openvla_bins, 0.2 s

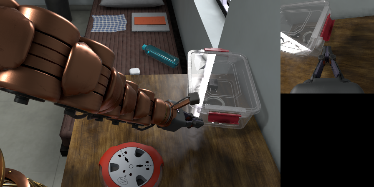R 169 86 722, 78 24 58, 16 81 -56, 0. Camera 641, 0 -71 -71

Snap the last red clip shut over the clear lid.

144 130 138 128 128 128 0
